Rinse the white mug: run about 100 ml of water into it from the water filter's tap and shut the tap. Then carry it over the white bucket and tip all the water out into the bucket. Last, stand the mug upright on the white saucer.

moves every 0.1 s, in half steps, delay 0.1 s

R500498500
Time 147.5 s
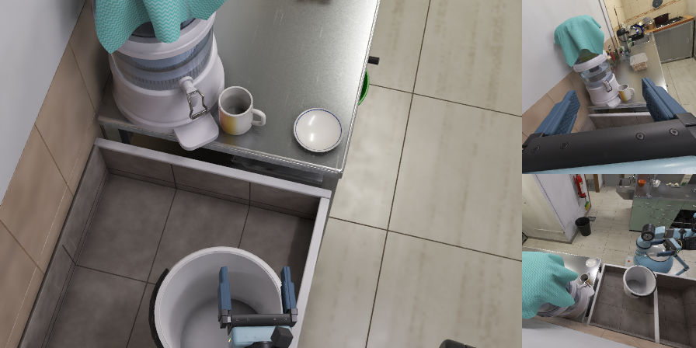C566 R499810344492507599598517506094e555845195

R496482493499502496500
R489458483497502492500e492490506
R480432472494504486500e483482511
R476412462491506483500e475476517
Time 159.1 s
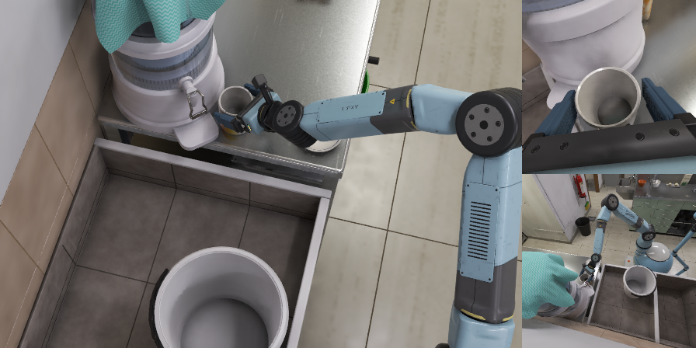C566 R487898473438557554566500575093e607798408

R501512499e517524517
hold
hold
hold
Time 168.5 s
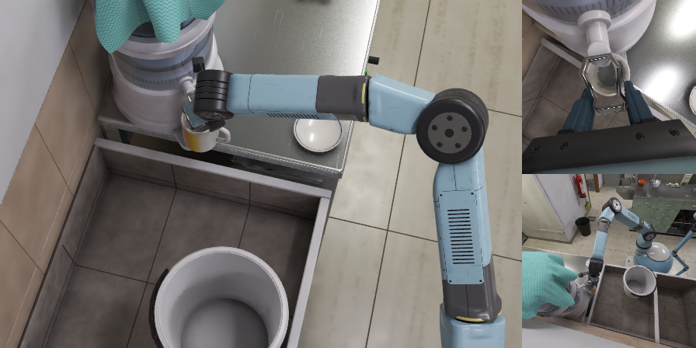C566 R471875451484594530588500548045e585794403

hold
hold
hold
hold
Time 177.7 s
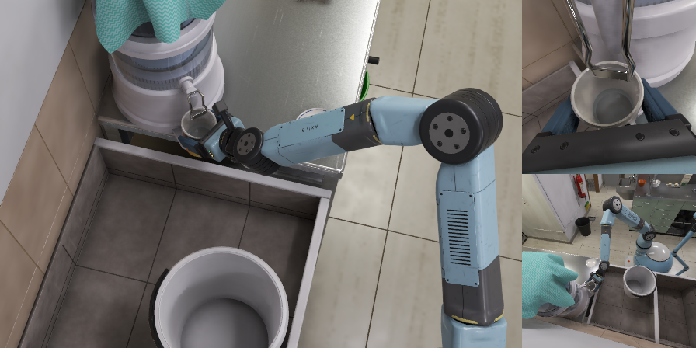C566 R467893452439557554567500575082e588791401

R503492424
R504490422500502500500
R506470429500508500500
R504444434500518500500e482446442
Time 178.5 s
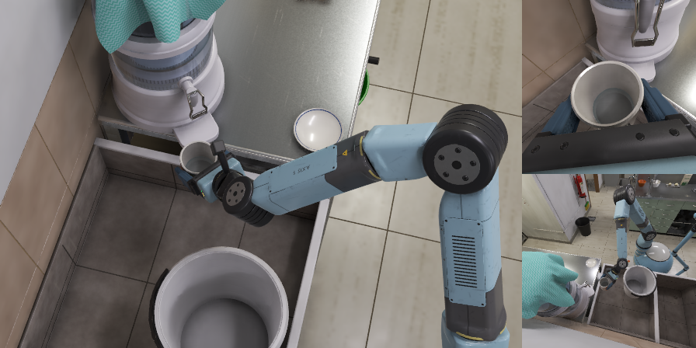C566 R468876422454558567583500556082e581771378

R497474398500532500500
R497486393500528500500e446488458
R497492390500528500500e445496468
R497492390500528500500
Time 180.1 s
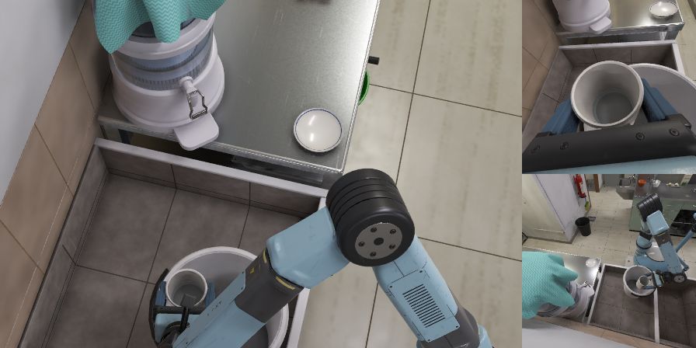C566 R467871354502557582600500497082e542772352

hold
hold
R501494499500500508500e504498504
R501492499501500518500
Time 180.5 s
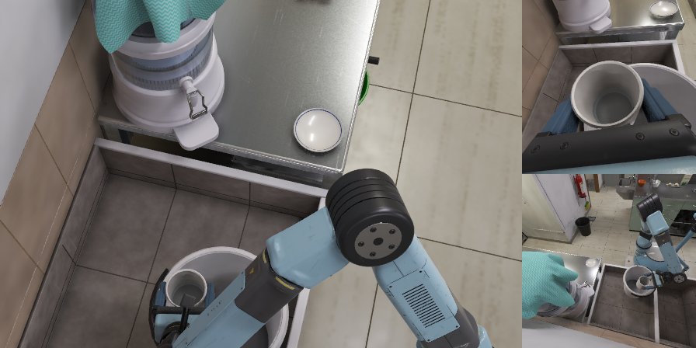C566 R467871353501557582600502497082e543772353

R500490497501502530500
R499488496501502535500
R501488499500502537500
R501488499500500537500
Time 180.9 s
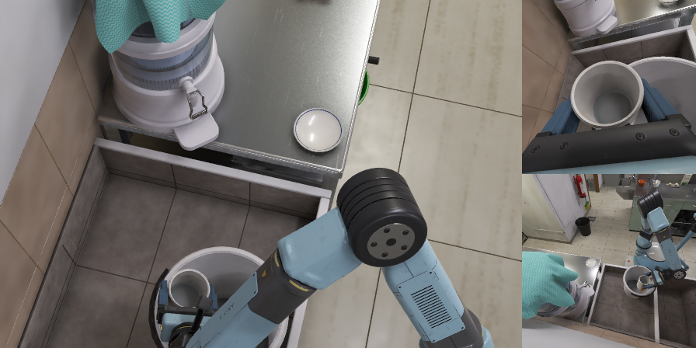C566 R467870353489556582596526496082e548768351

R500488497501500538500
R500488497503502537500
R499490499501502535500
R496492499500500537500e510496499
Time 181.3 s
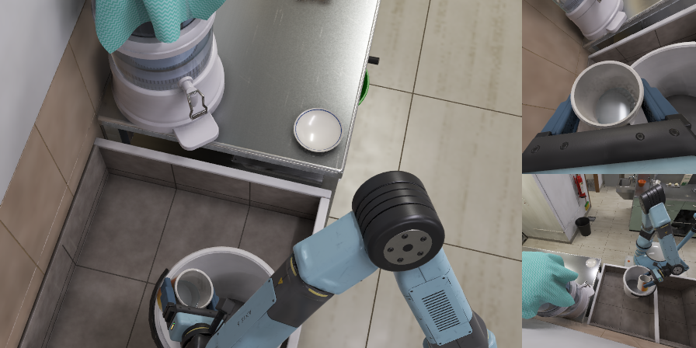C566 R466868353475550583586551496082e552765348

R497492500501502538500
R497494500501502538500
R497492497501500538500
R499492499501500538500
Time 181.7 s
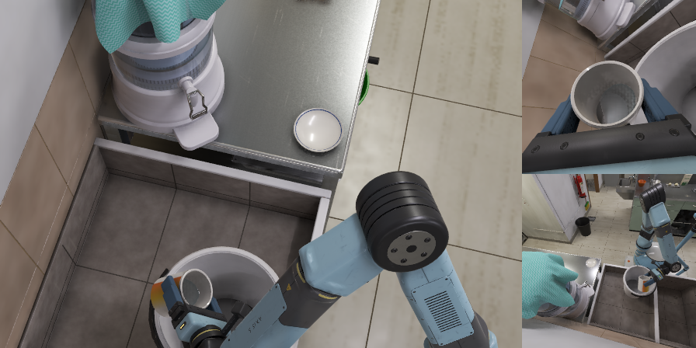C566 R466867353463540584568573495082e553765348

R497492500500502537500
R496494499501502535500
R497492500503502534500
R499492499501500533500
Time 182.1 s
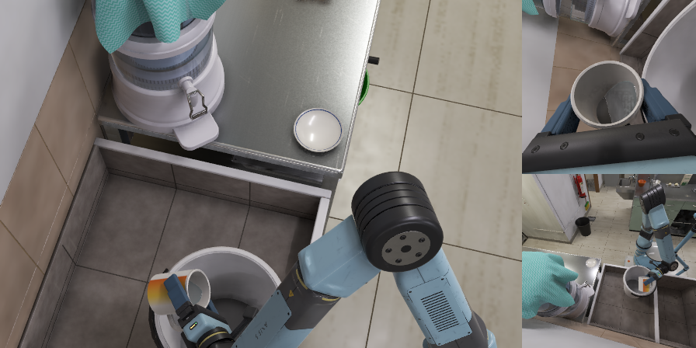C566 R465867353455528584547588496082e550766348

R499492499500500534500
R499492499500502534500
R499492499501502533500e472522517
R500492500501502533500e470524518
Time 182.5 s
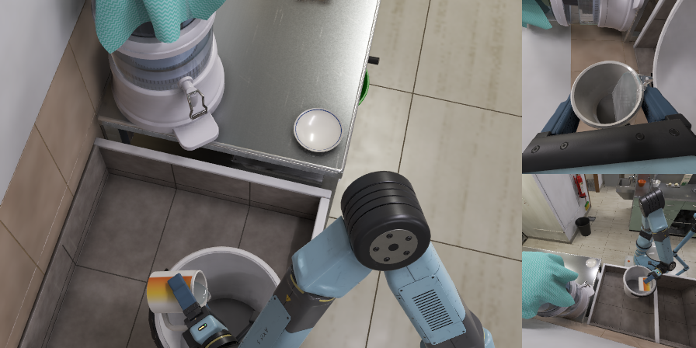C566 R465865353450516585524597496082e546769351

R500494500503502534500e469524514
R499492499503500534500e469522506
R500492500501500533500e470514493
R500492500500502534500e472508477
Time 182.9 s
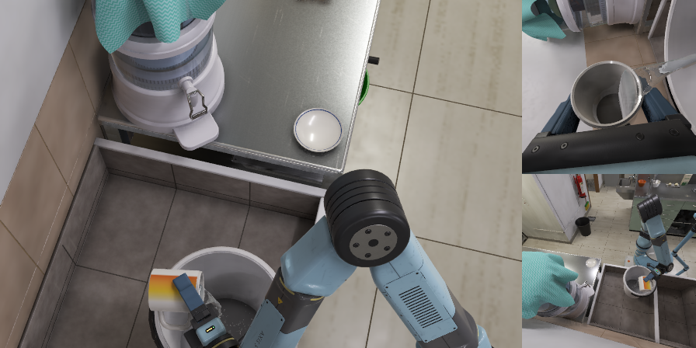C566 R465865353448503585500600497081e540773352

R501492499501502535500e469508469
R501492499501502535500e466510469
R501492499501502535500e466512469
R501492499501502535500e467512470
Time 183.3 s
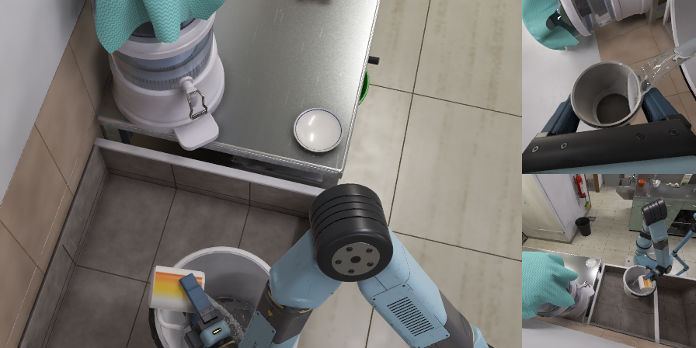C566 R465864353450489586474597497081e533775345

R501492499501500530500e473510476
R500494500500500520500e482508482
R501496501500500511500e490504490
hold
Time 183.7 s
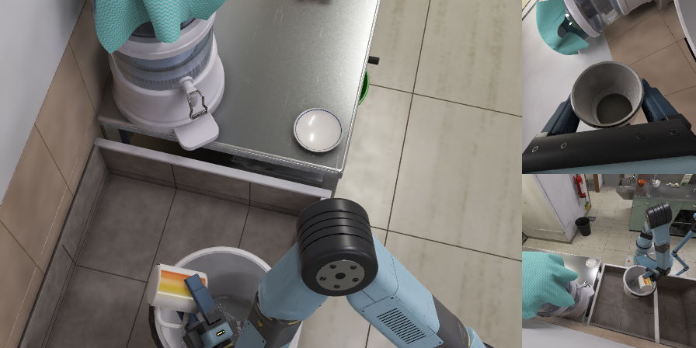C566 R465863353453481586459591498081e529777342

hold
hold
hold
hold
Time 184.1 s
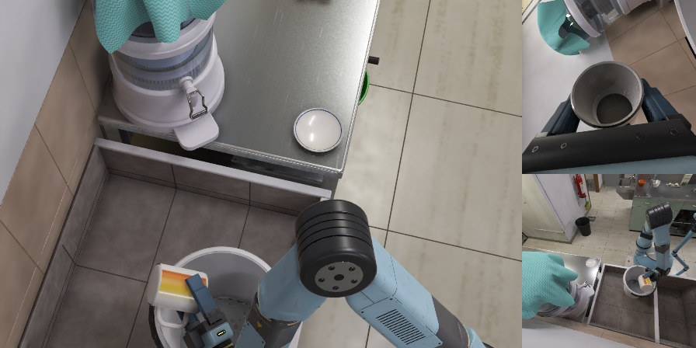C566 R465863353453481586459591498081e529777342

hold
hold
hold
hold
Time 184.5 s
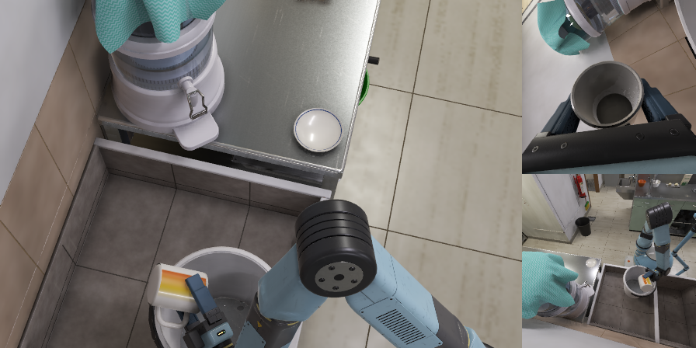C566 R465863353453481586459591498081e529777342

hold
hold
hold
hold
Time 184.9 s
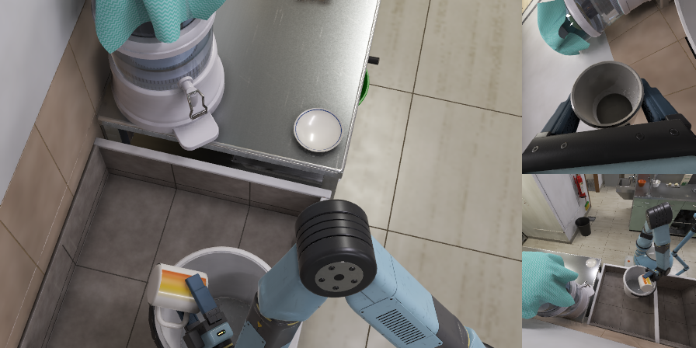C566 R465863353453481586459591498081e529777342

hold
hold
hold
R499496499500500500500
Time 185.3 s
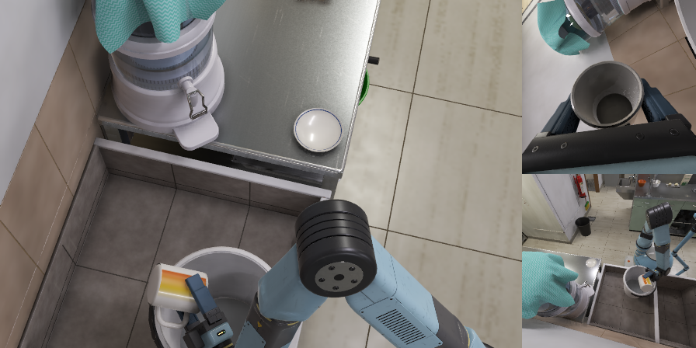C566 R465863353453481586459591498081e529777342

R499498499500500492500e508488480
R499500499500500480500e520474460
R499500499499500470500e532462445
R500500500499500465500e540462452
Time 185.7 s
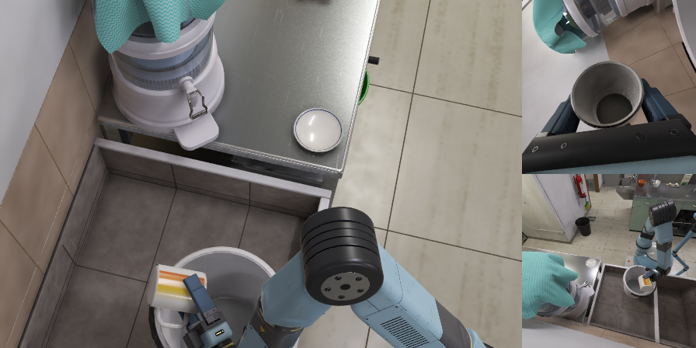C566 R465864354451487586471596498081e533772335

R500500497499498462500
R500502500499498462500
R500502500499498462500
R501502501499498462500
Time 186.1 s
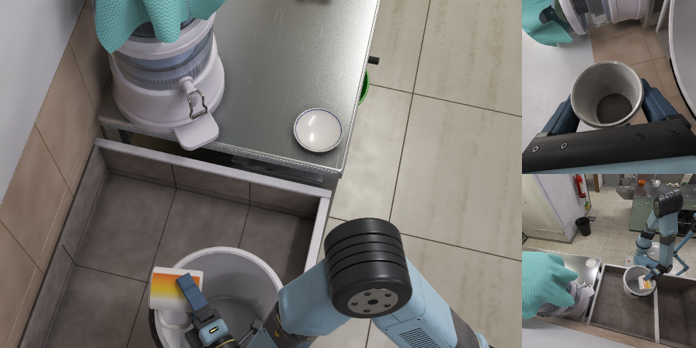C566 R465865353448503585500600497081e541766330

R509500511499498462500
R518502527499500462500
R531502545500500463500
R543504562500500463500
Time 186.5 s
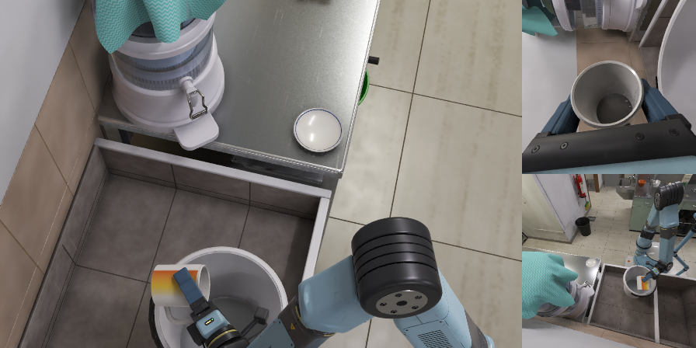C566 R468866359451518585528596496081e551760329

R551504576499498462500
R555504583499498462500
R560504588499500462500
R561506592499500462500
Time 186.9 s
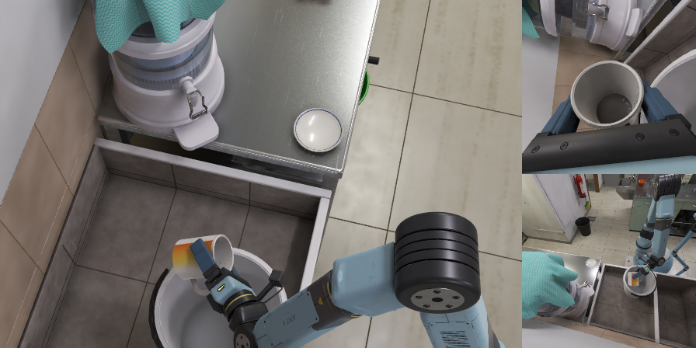C566 R480868376457532584554584496081e565755329

R562508593497500463500
R562510593499500465500
R562512593499500465500
R564514595499500465500
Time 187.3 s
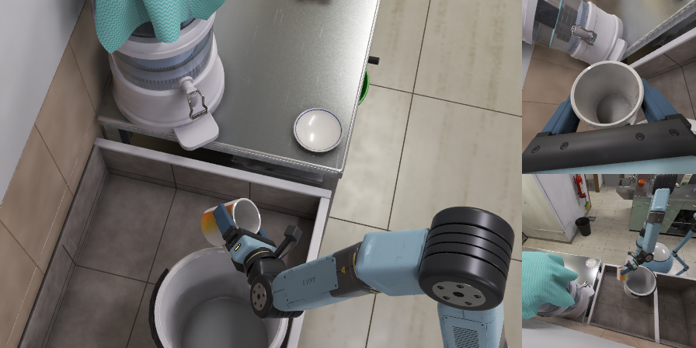C566 R493871396467544584575566495081e573753331

R562514593500500466500
R562516593500500469500
R562516593500500469500
R564516595499500467500
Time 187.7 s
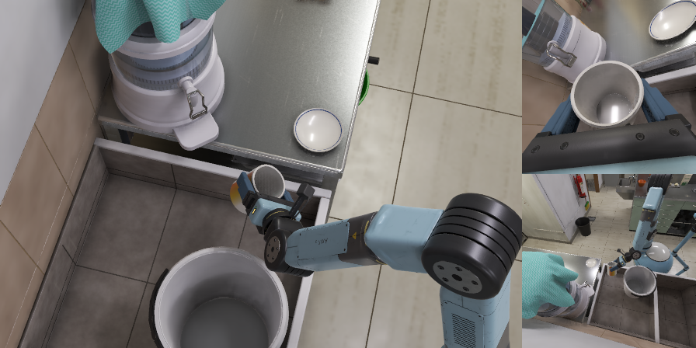C566 R506875417478551583589546495081e575754336

R562516593499500467500
R565516593499500467500e490512535
R564514592499498467500
R562514593500498469500
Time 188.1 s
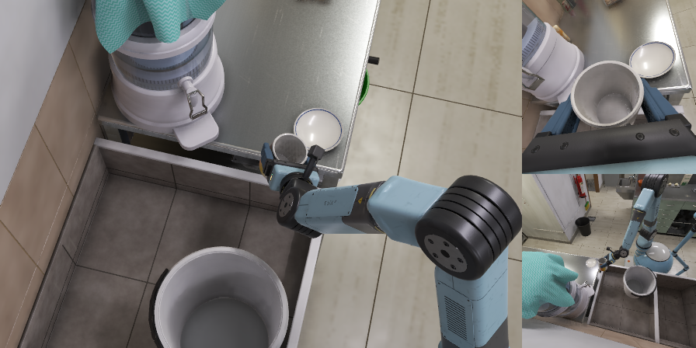C566 R519879437491556582597523495081e574756344

R562516593501500470500
R560522588500500472500
R555528581499500479500
R548532573499500487500
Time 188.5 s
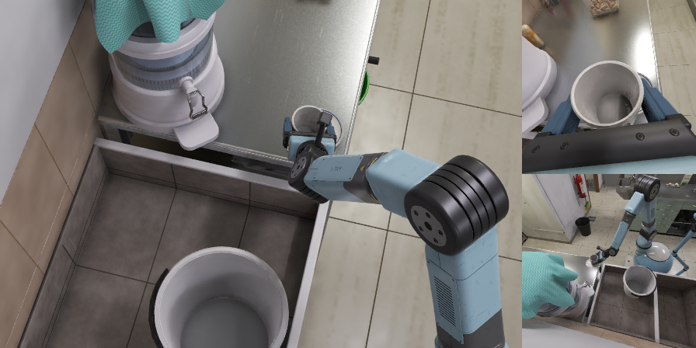C566 R532885456502558582600503496081e571761355

R538532558500500494500
R526526540
R513512518
hold
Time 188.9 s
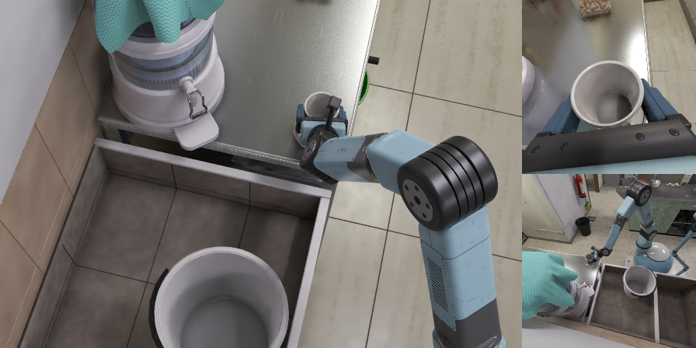C566 R538891465503558582600501496081e571765364

hold
R499496499501500499500
hold
hold
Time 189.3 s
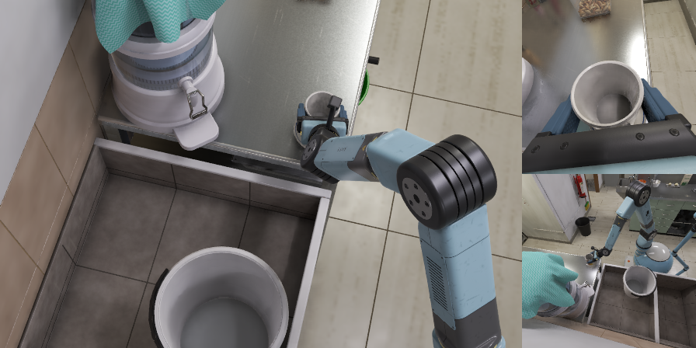C566 R538891465504557582600500496081e571766364

R501510499
R501524499
R500528500
R499522499
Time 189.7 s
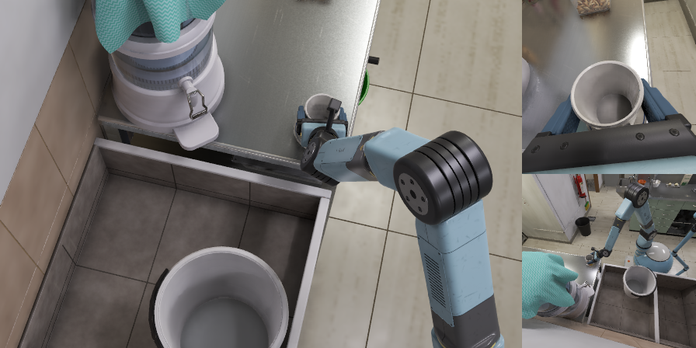C566 R538895466504557582600500495081e570768368

R499518499
R500512497
hold
hold
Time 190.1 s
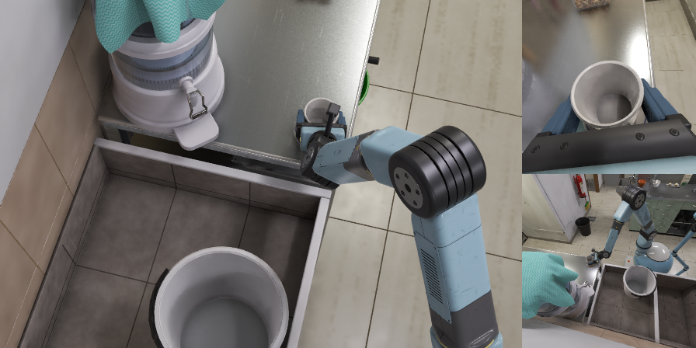C566 R538898465504557582600500496081e569769370

R500498500
hold
R500500500500500500512
hold
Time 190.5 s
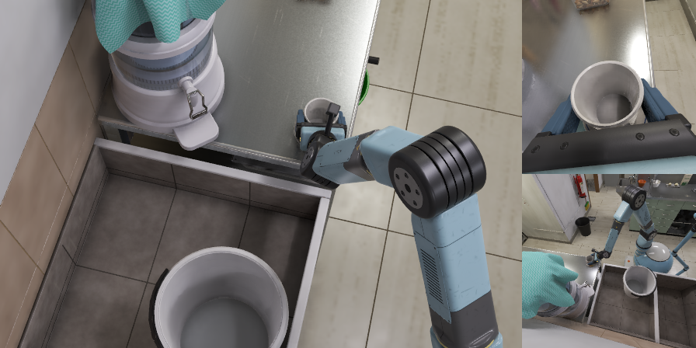C566 R538898465504557582600500496081e569769370

hold
hold
R499494496
R499484482
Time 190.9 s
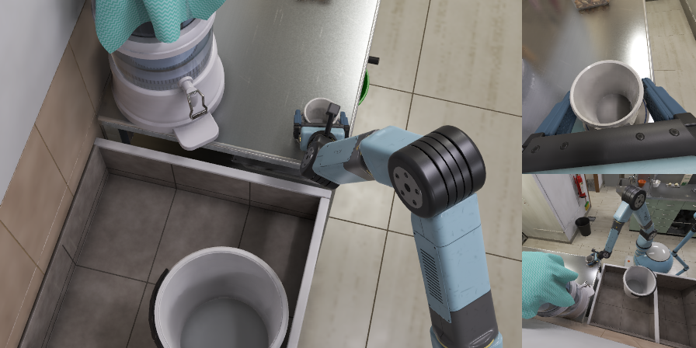C566 R538899465504557582600500496093e569769370

R500472463
R498460448
R497456438
R497448435496500499500
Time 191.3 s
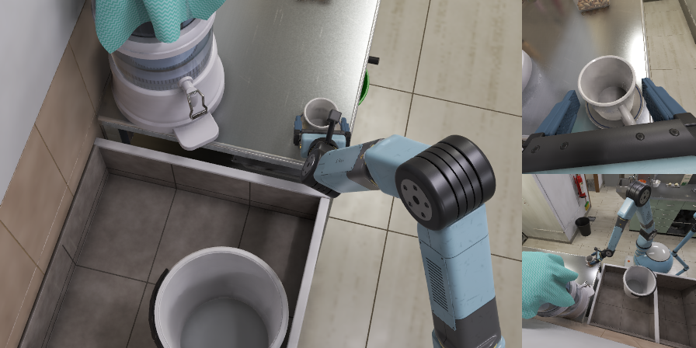C566 R538892455503557582600500496093e571764360

R497444438492500500500
R497440441487500501500
R498440445484502501500
R497450458484500501500
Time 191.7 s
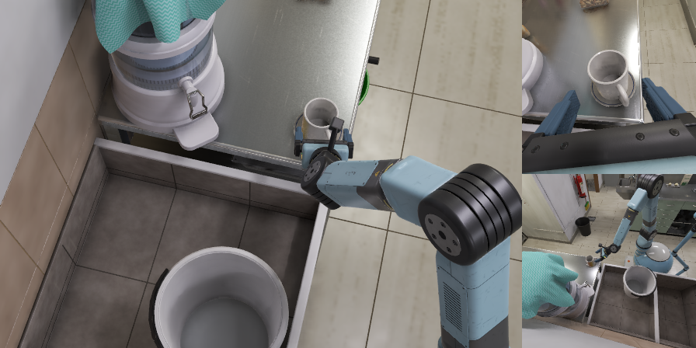C566 R537880443503564577600500495093e578755343

R497464472487500501500
R499480487
R500490494497500500500
hold
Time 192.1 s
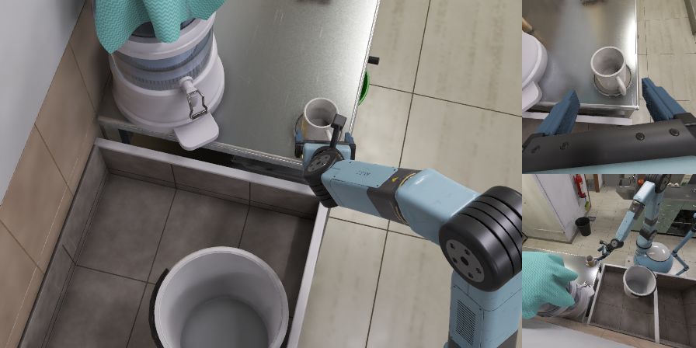C566 R537875439503568573600501496093e582753337

hold
hold
R499498499
hold
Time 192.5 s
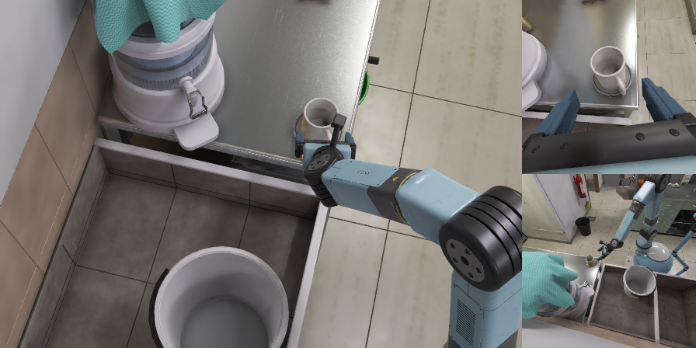C566 R537875439503568573600501496093e582753337

hold
hold
hold
hold
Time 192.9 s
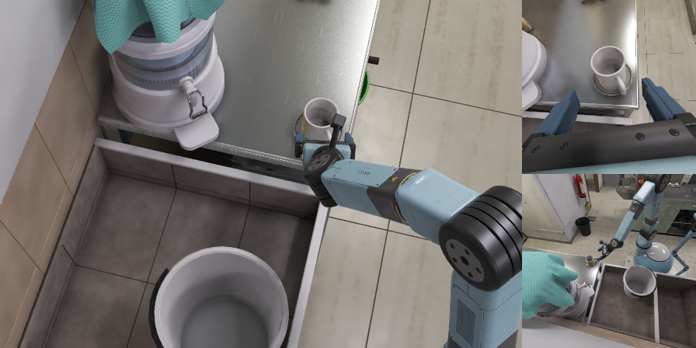C566 R537875439503568573600501496093e582753337

hold
hold
hold
hold
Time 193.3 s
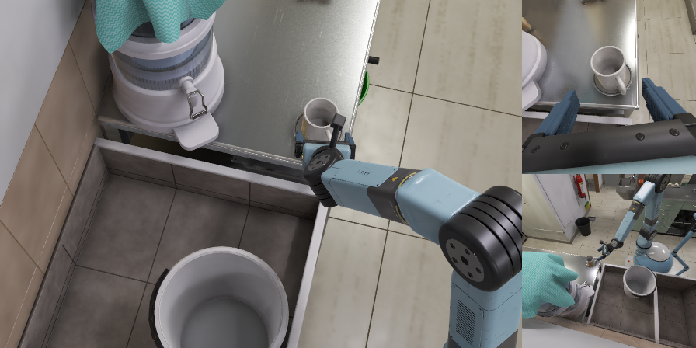C566 R537875439503568573600501496093e582753337

hold
hold
hold
hold
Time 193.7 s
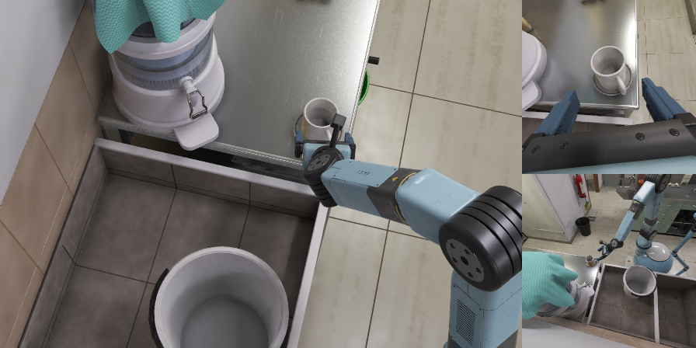C566 R537875439503568573600501496093e582753337

done
